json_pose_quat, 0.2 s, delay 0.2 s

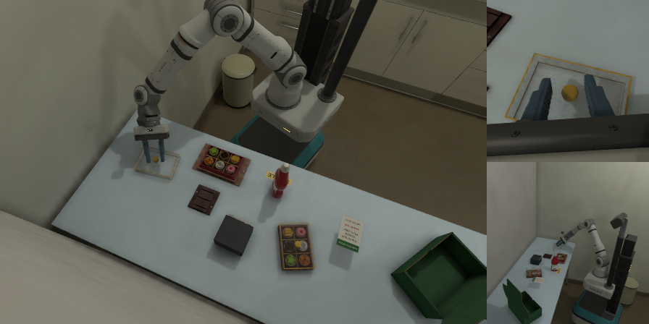R 675 -137 745, 53 55 -64, 73 -68 2, 39. Base. Camera 841 390 1618, -37 -28 -88, -65 76 3
{"arm": {"position": [0.675, -0.137, 0.745], "rotation": [0.161, -0.830, -0.365, -0.390], "gripper": 0.039}, "base": [0.000, 0.000, 0.000]}

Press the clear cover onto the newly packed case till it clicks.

{"arm": {"position": [0.675, -0.137, 0.740], "gripper": 0.000}}
